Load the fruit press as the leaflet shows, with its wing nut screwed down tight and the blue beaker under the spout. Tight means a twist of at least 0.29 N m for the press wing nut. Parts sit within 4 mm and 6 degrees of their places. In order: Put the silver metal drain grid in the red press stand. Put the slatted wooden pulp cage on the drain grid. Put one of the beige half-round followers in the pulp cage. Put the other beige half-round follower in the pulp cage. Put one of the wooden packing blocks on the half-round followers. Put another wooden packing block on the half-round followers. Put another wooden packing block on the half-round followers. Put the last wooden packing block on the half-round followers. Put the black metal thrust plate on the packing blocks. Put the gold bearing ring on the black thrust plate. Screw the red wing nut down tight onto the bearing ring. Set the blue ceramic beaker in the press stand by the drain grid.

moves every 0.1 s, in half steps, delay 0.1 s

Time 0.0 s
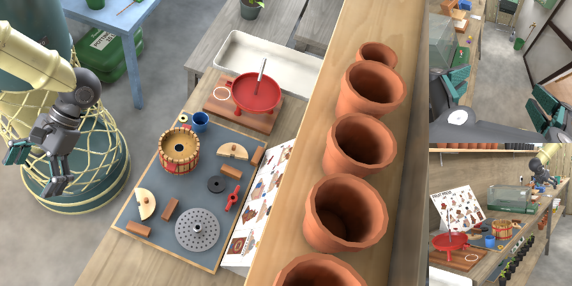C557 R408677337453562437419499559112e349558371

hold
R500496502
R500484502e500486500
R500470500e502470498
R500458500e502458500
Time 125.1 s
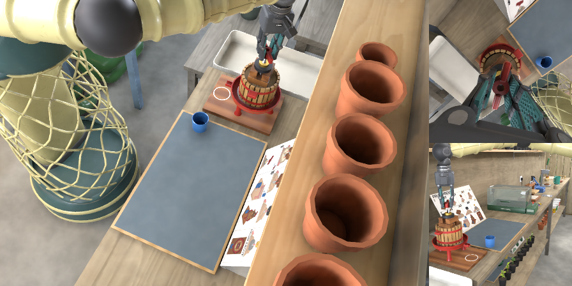C557 R548680454500600500402500482027e456603379

hold
hold
R500504500
R500510500
R500512502
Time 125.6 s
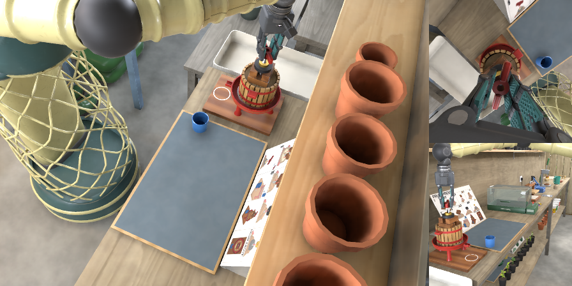C557 R548680454500600500402500482027e456603379

R500510502
R500510500
R500508500
R502504500
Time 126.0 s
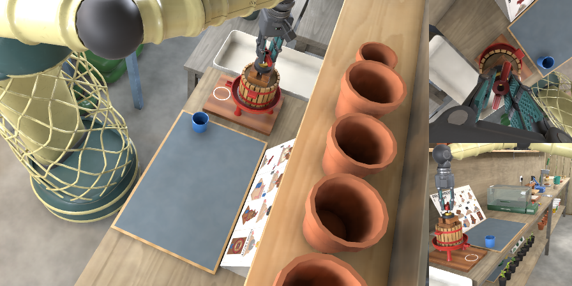C557 R548683454499600500402499482027e457605379

hold
hold
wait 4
R500502500500544500500e500498500
R500502500500588500500
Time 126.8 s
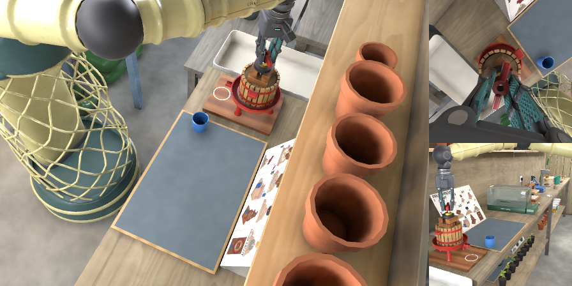C557 R548683454499600500402500481027e457605379

R500502500498602500500e500480510
R500502502498602500500
R500502502498602500500e497474514
R500502502500602502500
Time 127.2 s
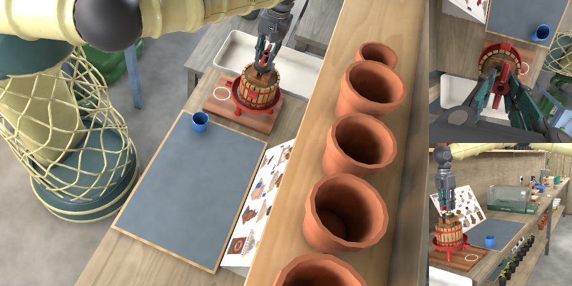C557 R548683454500600500414500551027e456601381

R500502502500602502500e497474516
R500502502498602500500e497474516
R500502502498602500500
R500502502498602502500e497472522
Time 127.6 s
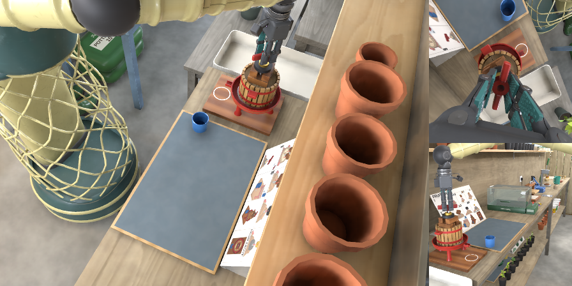C557 R548684454500600501475499597027e456595384

R500500502500602502500
R500500504500602500500e497470524
R500500504498604500500
R500500504498602500500e497472528
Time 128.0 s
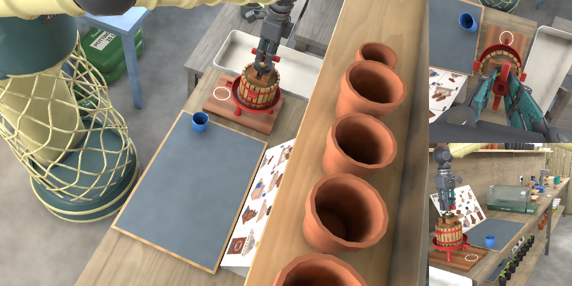C557 R548684454500600501551500586027e455588389

R500500504498602502500
R500500504500596502500
R500500504500560500500e497482520
hold
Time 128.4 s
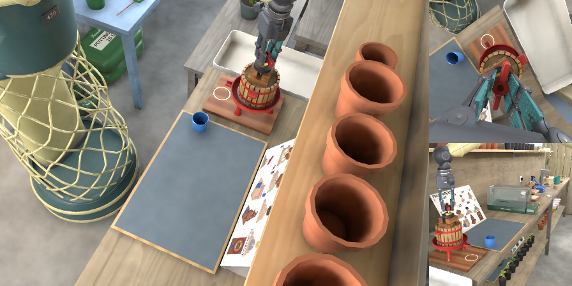C557 R548684453499600500596500527027e454581395

hold
hold
R502500504502500500540
R502500504502500500540
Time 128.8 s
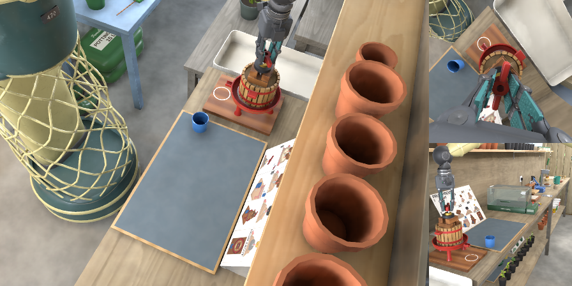C557 R548684453500600500598500518027e454581396

R500500504500498500540
R500500500500498500540
R500500500500500500538
hold
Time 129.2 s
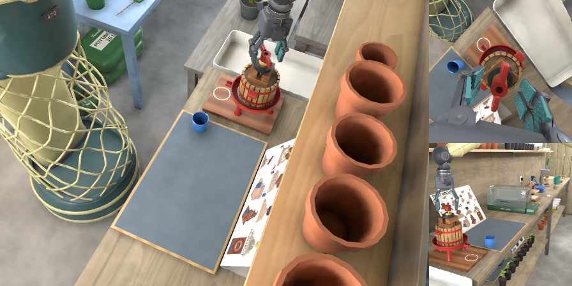C557 R548684454499600500598501518081e454581396

hold
hold
hold
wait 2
R497500484500494500500
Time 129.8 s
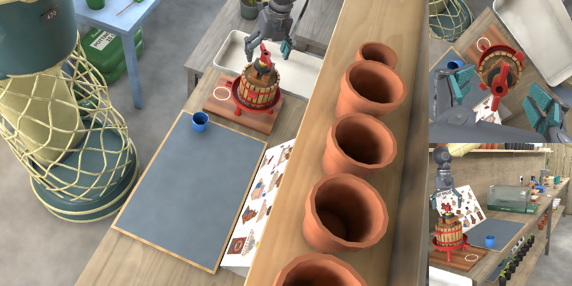C557 R549684454499600500598501518102e454581396

R491502466500490500500
R480506439500484500500e482494445
R469510421500476500500e475494425
R461508426500472500500e471490427
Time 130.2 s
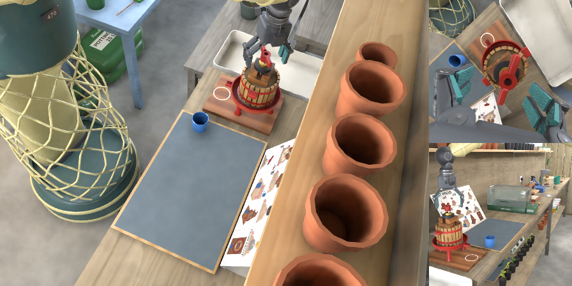C557 R546685447500600500597500525102e452580390

R456504446500472500500
R451500480500470500500
R446498506500470500500
R447498532500470500500e486484489
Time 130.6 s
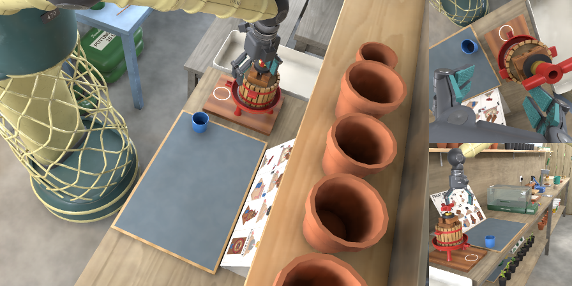C557 R537686435500600500589500546103e446577377

R452498548500472502500e496492502
R468500561500470502500e507500516
R488500564500470500500e515508525
R512502554500470500500e523522527
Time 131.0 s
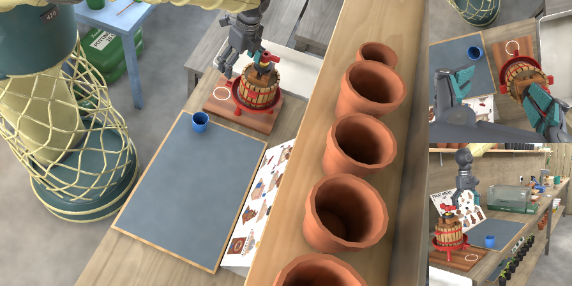C557 R527686444500600500576500565102e444574377

R535502537500472502500e527534527
R559504516500472502500e531546523
R578504497500470500500e531554519
R589502475500470500500e528556513
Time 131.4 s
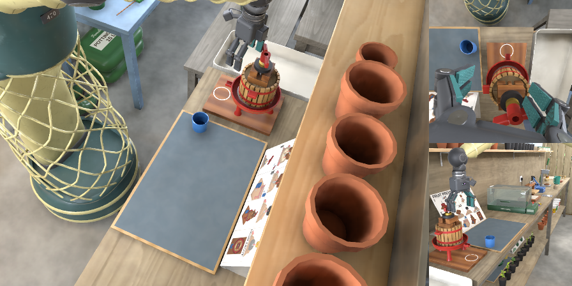C557 R534686453499600500560500580102e450581382

R590502457500470498500e524556509
R578504443500472498500e518550501
R560504436500472498500e510542490
R532500435500472498500e501524476
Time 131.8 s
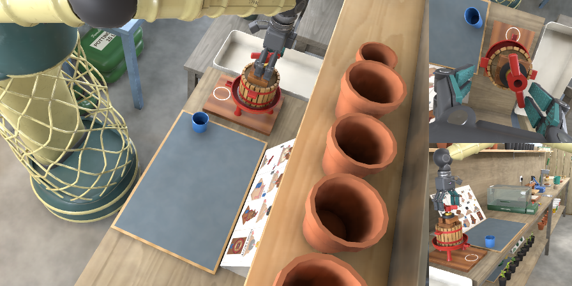C557 R552687445499600500539500592102e455594384

R504500440500472498500e489508462
R478498453500472498500e480490453
R453500466500472498500e472478447
R436498486500472498500e468472447
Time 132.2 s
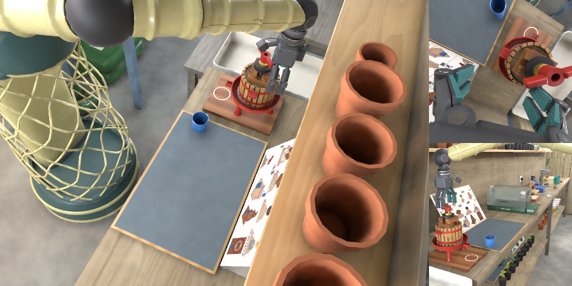C557 R555687432499600501518500598103e454596377

R430498503500470500500e470474455
R437498522500470500500e481484471
R453500534500470502500e490492488
R480502547500470502500e508504512
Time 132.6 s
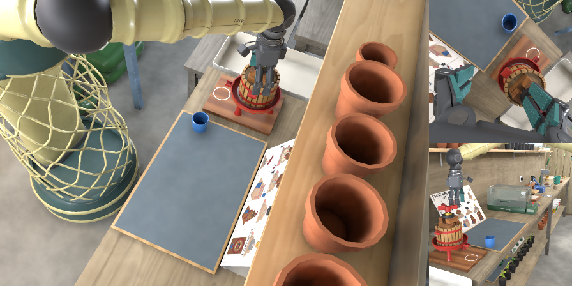C557 R541687432501600500496500600102e447591367

R506500556500472500500e521512533
R536502561500472500500e534526553
R562502558500470500500e542538566
R582502549500470500500e545548576
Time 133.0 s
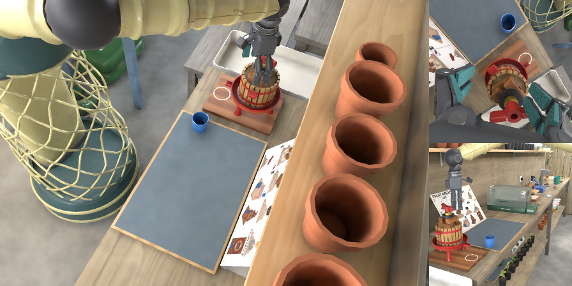C557 R541687443500600500474500596102e451593373

R593502537500472500500e543554582
R589504517500472500500e537556575
R580502499500470498500e530550563
R561500478500470498500e517538539
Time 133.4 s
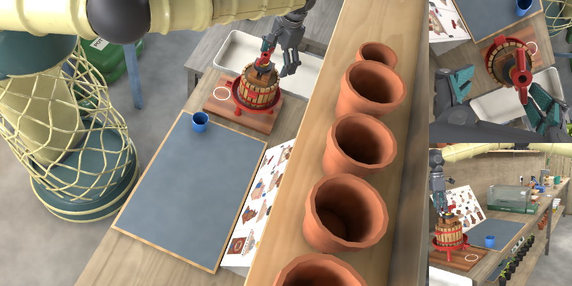C557 R560687451499600501452499588103e460605390

R538502459500472496500e508524506
R510502444500472496500e495506468
R486500437500472498500e484492443
R464498441500472498500e477480427
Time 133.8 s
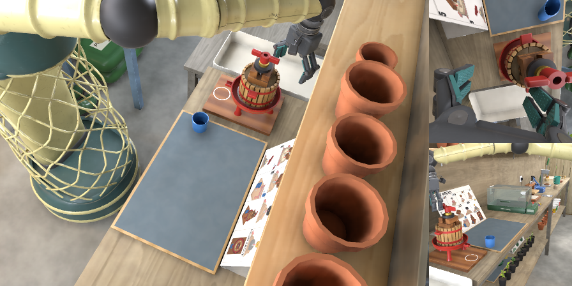C557 R569688444499600501433499575103e462611392

R450498452500470500500e471478423
R443498474500470500500e472478433
R444500498500470500500e476482449
R455500526500470500500e491488480
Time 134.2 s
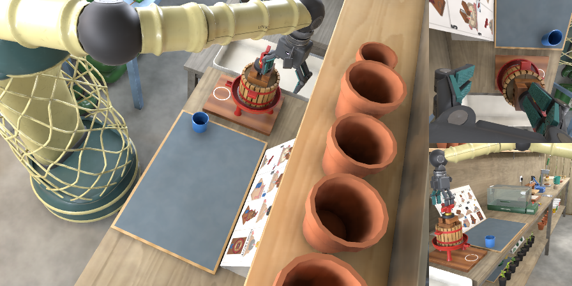C557 R559688434500600500419500558102e456606376

R468498551500470502500e502496506
R487498576500472502500e515502537
R505500592500472500500e524508559
R522500597500470500500e531520577
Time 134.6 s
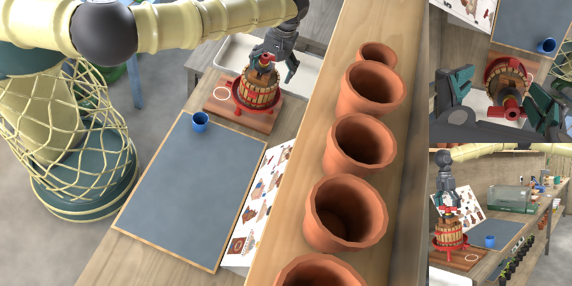C557 R552688444500600500408500538102e456605377

R535502593500470500500e533528587
R545502574502472500500e531530587
R552502550502472500500e525532581
R553502520500472498500e520534565
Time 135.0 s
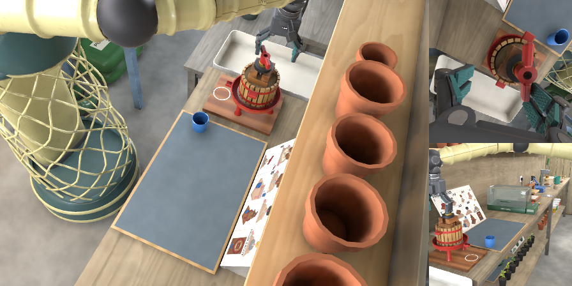C557 R559688463499600500401499516103e463610395

R550502492500472498500
R543502462500472498500
R532502441500472498500
R513500430500470498500
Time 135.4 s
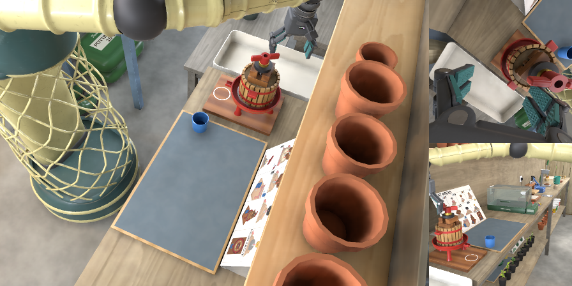C557 R570688462499600500400499494103e465617405

R497500430500470498500e490500442
R478498445500472498500
R461500465500472500500
R446498492500470500500
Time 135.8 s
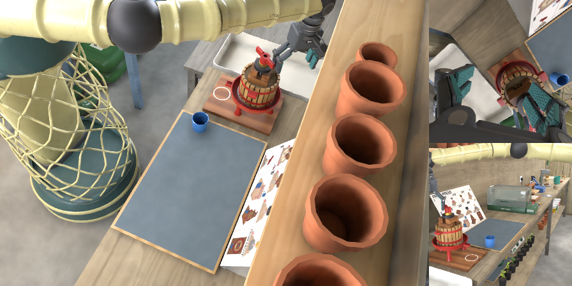C557 R570689449500600500404500472102e463616394

R437500520500470500500e484484449
R436498544500472502500
R440498558502474502500
R456500554502480502500
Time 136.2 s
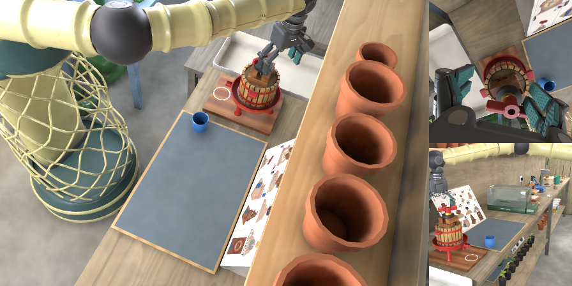C557 R557689451500600500413500451102e460612384

R473500537500488502500e502498506
R486496507e496502492
R489492484
R489492472
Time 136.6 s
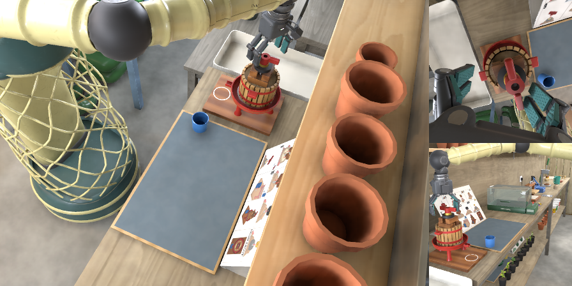C557 R550688459500600500418500442102e459610383

R491492474500500500500
R495494486
hold
hold
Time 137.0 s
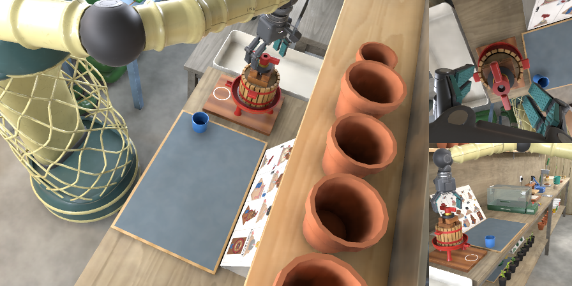C557 R548687454500600500418500442102e457608379

R500500500500500500460
R500500500500500500460
R500500500500500500460
R500500500500500500460
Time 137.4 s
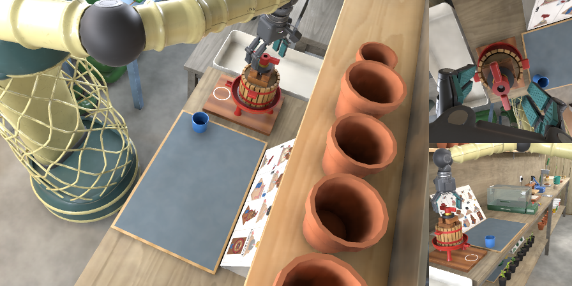C557 R548687454500600500418500442090e457608379

R500498500500500500460
R500498500500500500460
R500500500500500500462
hold
